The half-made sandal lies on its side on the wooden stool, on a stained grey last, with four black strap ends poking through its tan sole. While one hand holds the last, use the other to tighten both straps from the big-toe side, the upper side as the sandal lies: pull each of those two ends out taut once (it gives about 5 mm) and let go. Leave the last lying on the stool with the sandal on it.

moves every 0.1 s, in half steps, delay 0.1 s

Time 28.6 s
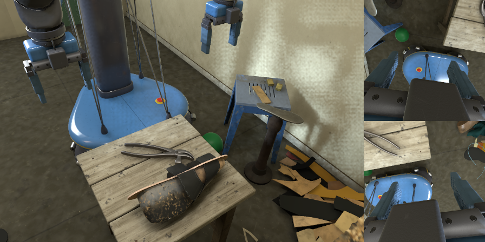C542 R435593377500600500416500446094e406554449 L531590434500600500416500445094e499554504

hold
R504500498497496501500 L498502496499504497500
R509504496495488501500 L495506490497510493500
R516508493490480501500 L491510483496520488500
R521510489487472502500 L490514478496528484500
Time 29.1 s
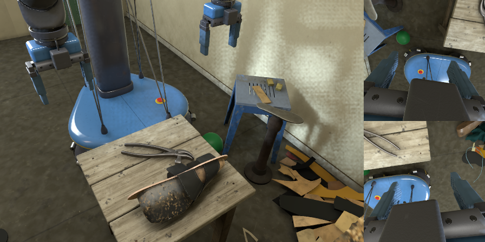C542 R437594376499600496421497438094e406554450 L530591432505600498412504453094e498554504

R524510487485468502500 L489516472494530482500
R527510486483468501500 L488516469492530481500
R526510488485468502500 L485514470492532481500
R526510488485468502500 L484514472492532481500
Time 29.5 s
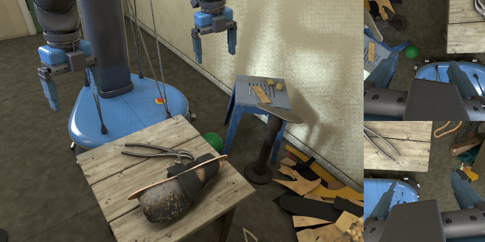C542 R442596373500599484439487422094e406555452 L527595425518598491404515475094e496554506

R527510486483466501500 L487516471492530481500
R528510489483466501500 L486516468492530481500
R528510489485468502500 L485514470492532481500
R526508488485468502500 L485514470494532482500
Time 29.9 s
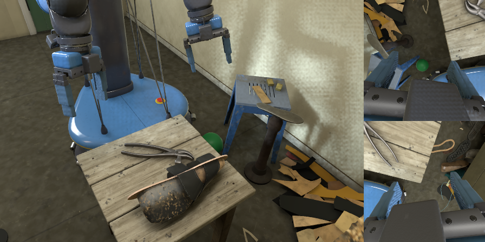C542 R449599370504596472461476411094e405555454 L524598418529594480404529497094e495554508

R529508487483468501500 L485514470494532482500
R529510487483468501500 L485514470492532481500
R528510489485466502500 L485514470492530481500
R528508489485466502500 L484514469492530481500
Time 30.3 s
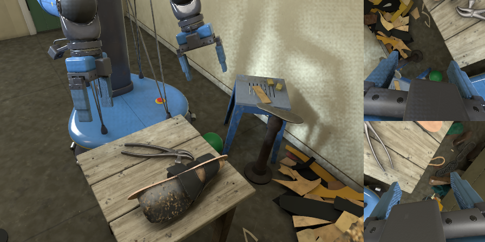C542 R455601367511592462486464408094e404555455 L521602412535588468411542518094e494555510

R530510490485468502500 L484514469492532481500
R530510490483468501500 L484514469492532481500
R528508489483468501500 L484514469492530481500
R528508489485468502500 L481514470492532481500
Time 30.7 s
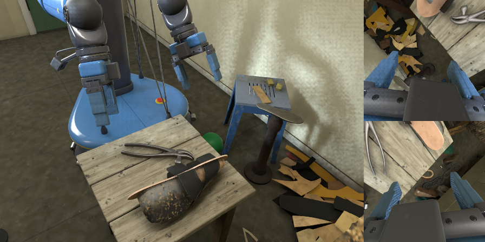C542 R461603365520587455509452413094e403555456 L517605404539580454425556536094e494555511

R530508490485466502500 L483514471494532482500
R530510490483466501500 L483514471494530482500
R530508490483468501500 L481514470492532481500
R528508491485468502500 L481514470492532481500
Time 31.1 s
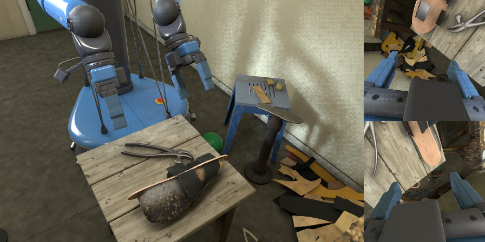C542 R468605362530582451532443425094e403555456 L513609397537572441445568549094e494555511

R526506492487472502500 L483512474493526484500
R519506495490478501500 L486508480496520488500
R511504497493488500500 L493504489497514493500
hold
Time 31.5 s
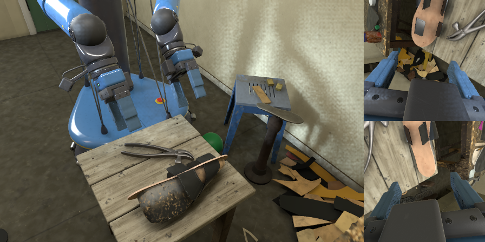C542 R473607361538578450544437436094e404555455 L510611393533567433460574554094e494555510

R500498500500498500500 L500500500500500500500
hold
hold
hold
hold
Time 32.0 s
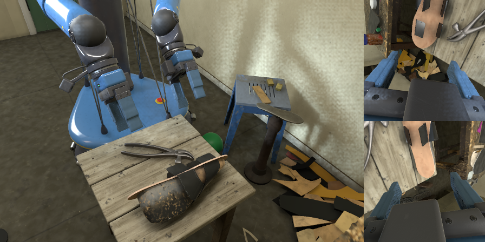C542 R473607361538578450545437436094e404555455 L510611393533567433460574554094e494555510

hold
Re499510502 L500498500e501510503
Re499516502 Le500516504
Re499520502 Le500520504
R500498500e500522500 Le500522504
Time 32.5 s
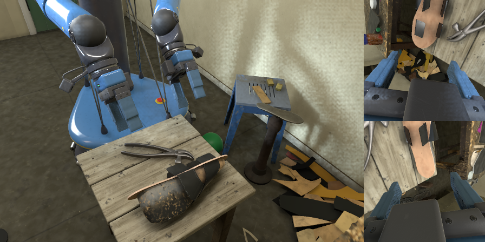C542 R473607361538578450545437436094e404558455 L510610393533567433460574554094e494558511

Re500526500 Le500526504
R500498500e500528500 L500498500e500528504
Re500532500 Le500532504
Re501534498 L500498500e501534503
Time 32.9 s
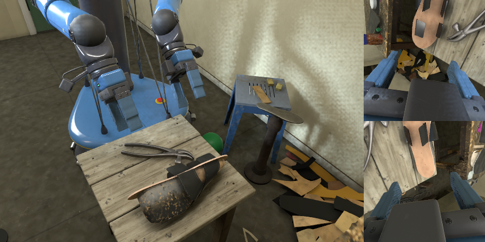C542 R473607361538578450545437436094e404564456 L510610393533567433460574554094e494564512

Re502538497 Le501538503
Re502540497 Le500540500
Re503540495 Le500540500
Re504540493 Le501540498
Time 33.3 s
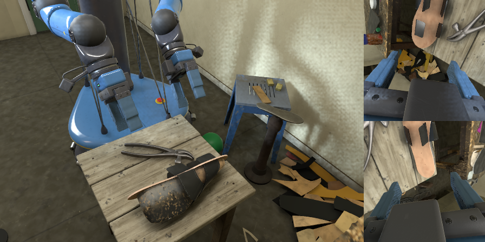C542 R473607361538578450545437436094e404573455 L510610393533567433460574554094e494573512

Re504540493 Le499540497
Re505540491 Le500540496
Re505540491 Le500540496
Re506540490 Le499540495
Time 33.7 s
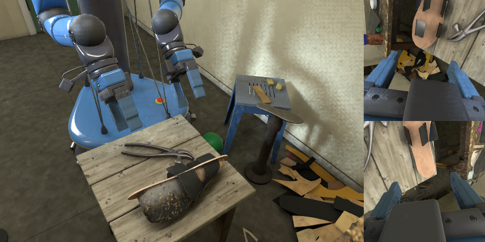C542 R473607361538578450545437436094e405582453 L510610393533567433460574554094e494582511

Re509540489 Le500540493
Re509540489 Le500540493
Re510540487 Le499540490
Re510540487 L500500500e499540490
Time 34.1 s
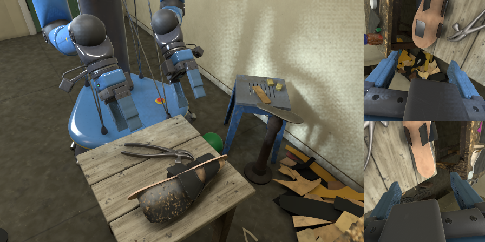C542 R473606361538578450545437436094e407591451 L510610393533567433460574554094e494591510

Re511538486 Le500540488
Re511536486 Le500536488
Re510530487 Le499530490
Re506524490 Le499524490
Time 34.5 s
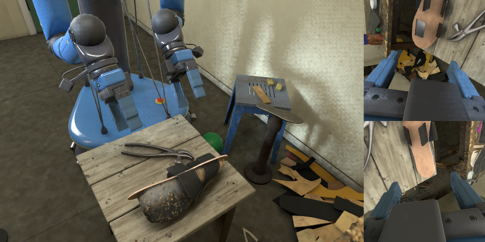C542 R473606361538578450545437436094e409599448 L510610393533567433460574554094e494599507

R500502500e505518491 Le500520493
Re504516493 L500502500e500516493
Le500512496
hold
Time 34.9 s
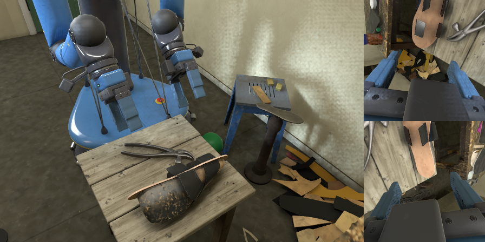C542 R473607361538578450545437436094e410602446 L510610393533567433460574554094e494603506

hold
hold
hold
R504510493 L500508493493500496496
R509522485 L500518484486498492489
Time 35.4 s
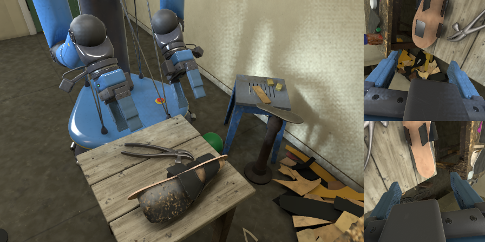C542 R473608361538578450545437436094e411602446 L510611392534565432461576553094e494603506

R513534478 L501526475478498489500
R517542473497502501497 L501530468472498485485
R518544471 L499534467468498483500
R520544470498502499495 L498534468468498483493
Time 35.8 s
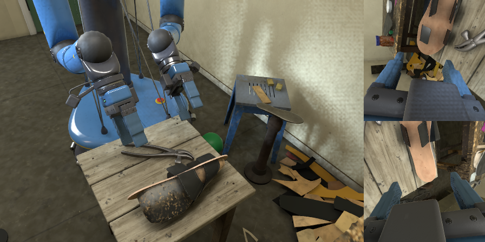C542 R477616355537578449544437436094e412602444 L510618385541546422469588536075e493603510

R519546469 L500532469468498483500
R518546471499500502500 L498532468468498483492
R518544471 L498532468470498484500
R519542472497500501500 L497532470472498485496
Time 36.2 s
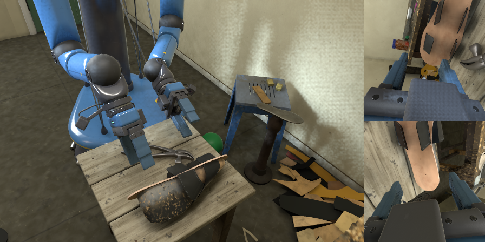C542 R481627348537578448544437437089e414601441 L510625378548521415481597513060e493603507

R513534478 L497526477477498488500
R509524485498502499497 L496518484482500491500
R505512491500502500497 L496508491490500494500
R501504498500500500500 L499502497497500498500
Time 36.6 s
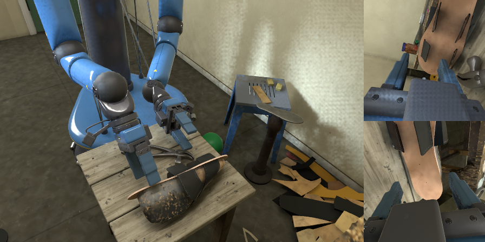C542 R483633344536577447544436437088e416601439 L509630374549506413488599500056e492602501

R500500500
hold
hold
hold
R507514488503500502500 L504500493500500500497
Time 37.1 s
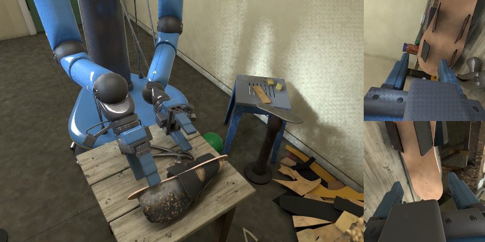C542 R483633344536577447544436437086e416601439 L509630374549505413488599499056e492602501

R514530476506500501500 L508500484500500500491
R517536473 L514504473
R514536476 L516504470501500498488
R512526484 L514502473
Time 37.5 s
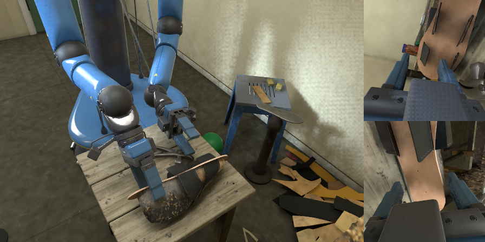C542 R487640338536579450544438435086e420599433 L512630369549505413488599499044e492601495

R509514489 L510502480
R505508496
R501502498 L501500498
hold
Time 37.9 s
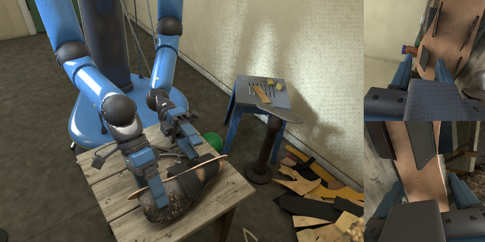C542 R488643337536579450544438435086e421598432 L514631366549505413489599500044e492600492

R500498500500500500460
R500500500500500500460
R500500500500500500460
hold
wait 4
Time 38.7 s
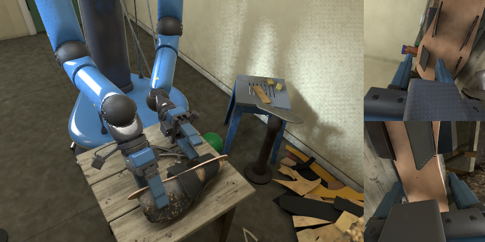C542 R488643337536579450544438435076e421598432 L514631366549505413489599500044e492600492

R500498500500500500460
R500498500500500500490
R500498500500500500490
R500500500500500500490
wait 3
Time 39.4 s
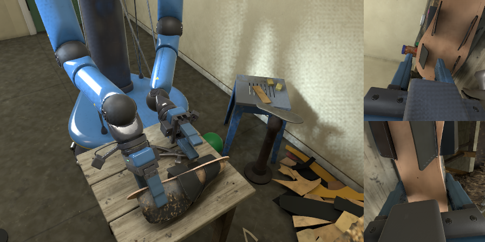C542 R488643337536578449545438436072e421598432 L514631367549505413489599500044e492600492

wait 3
L510498483501502498489
L519498465500506496500
L519498465
L515500472
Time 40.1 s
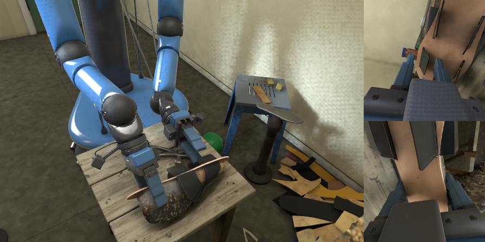C542 R488643337536578449545438436072e421598432 L517630361547504412491600500033e493599487

L511496481
L507492488
L503492495
hold
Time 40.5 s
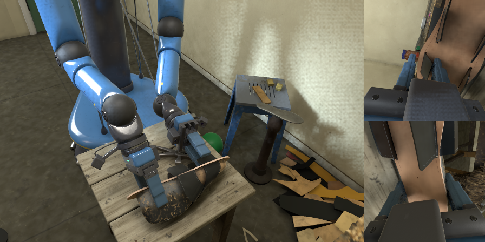C542 R488643337536578449545438435072e421598432 L518629358547505412491600500033e493598484

hold
L500500500500500500467
hold
hold
hold
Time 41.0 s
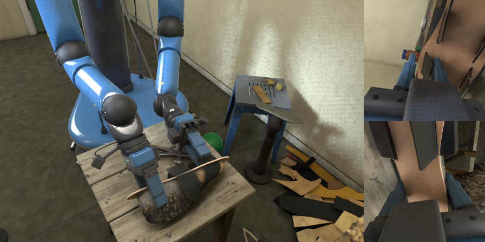C542 R488643337536578449545438436072e421598432 L518629358547505412490600500019e493598484

hold
hold
L500496500
L497502505
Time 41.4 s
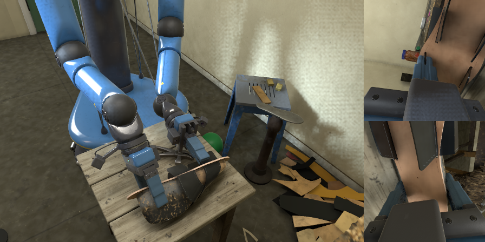C542 R488643337535579449545438436072e421598432 L518630358547505412491600501002e493598484

L494510510
L489516519
R500500500 L484520523
L482522526
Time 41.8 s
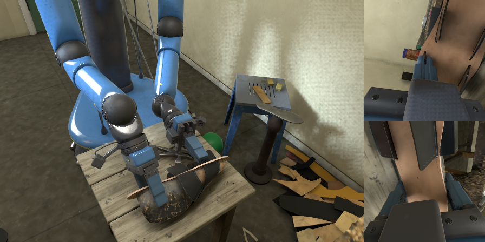C542 R488642337536578448546437438072e420598432 L517630360548503412492600498002e493598485

L482524529
L486524524
hold
hold
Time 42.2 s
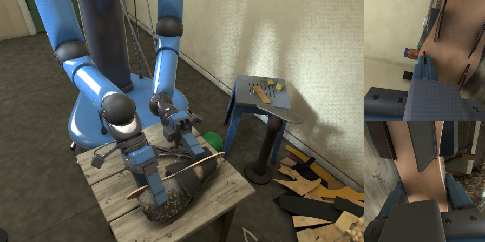C542 R487643338536578449548438439073e420598433 L516630362548501412493600497002e492599487

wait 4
L503508499
L510496487506504506528
L509494489
hold
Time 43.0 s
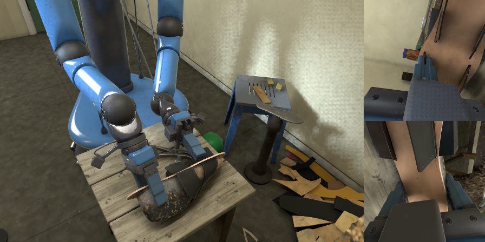C542 R488642337536579450547438437072e421598432 L517630360546504412491600500002e493599487

hold
L499500502499498502500
hold
L499500502500500500505
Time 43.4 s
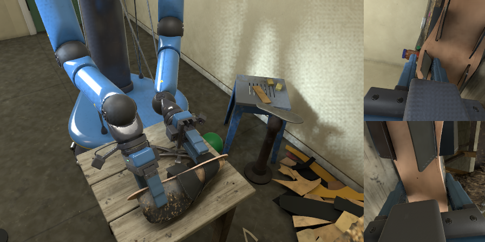C542 R488643337535579450545438435072e421598432 L517629360547505412490600500030e493599487

L493500512
L485500521500500500505
L470500519502500501500
L454502510505500503500
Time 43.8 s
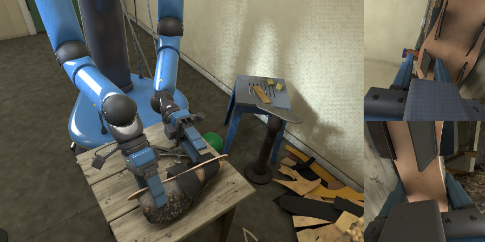C542 R488643337535579449545438436072e421598432 L515630363547505412490600501040e492600491

L446504493505500503500
L446506481507500504500
L456504480
L469504486503502502500
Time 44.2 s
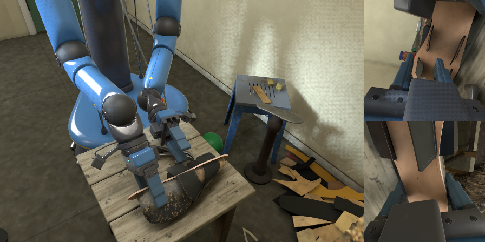C542 R488643337535579449545438436072e421598432 L503630361547510412487599505040e489599487

L484502492
L497500498502500501500
hold
L500498500
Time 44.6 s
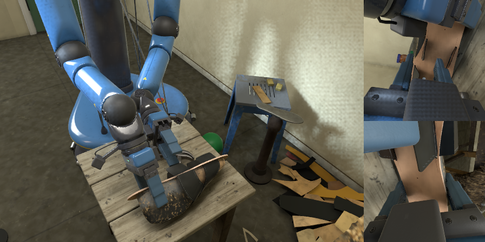C542 R488643337535579449545438436072e421598432 L500631360546512412487599506040e488598486

L501500498500500500486
L508502484
L515502467501498498500
L516502465
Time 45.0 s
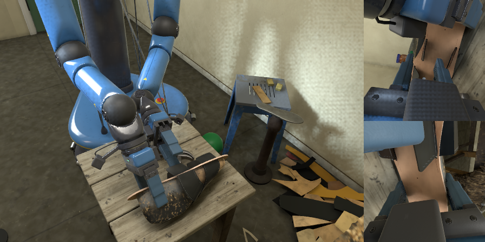C542 R488643337535579449545438436072e421598432 L501631357546512412487599506040e488596481

L515504472
L509500482
L505496491
L502498497
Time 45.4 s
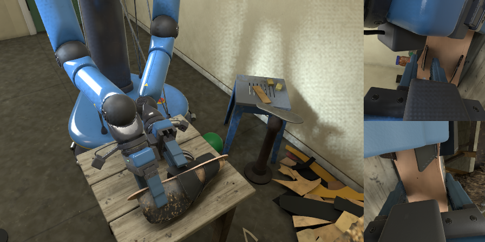C542 R488643337535579449545438436072e421598432 L504631352547512413487599507026e488594476

L501500498
hold
L500498500500500500474
hold
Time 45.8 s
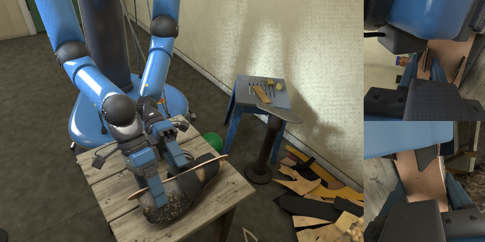C542 R488643337535579449545438436072e421598432 L504631351547512413487599507026e488594476

hold
hold
hold
hold
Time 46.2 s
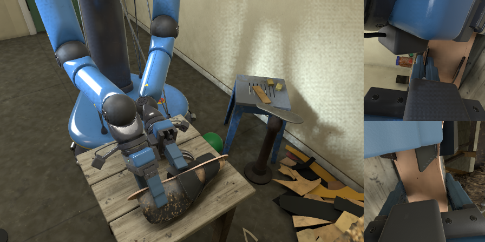C542 R488643337536579450545438435072e421598432 L504632351547512413487599507003e488594476

L502498501
L499502506
L497506510
L491510515
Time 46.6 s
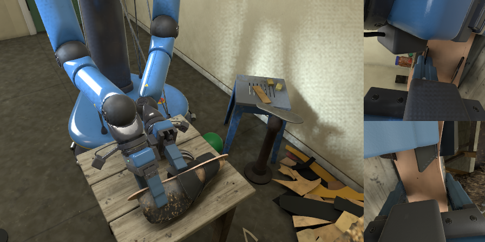C542 R488643337536578449545438436072e421598432 L504632352547512413487599506002e488594476

L488512521
L485514526
L486514527
hold
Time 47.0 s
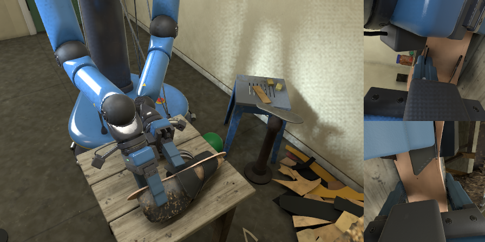C542 R488643338536578449547437438072e420599433 L502632354548511413487599505002e487595478

L492514516
hold
hold
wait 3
L500504504
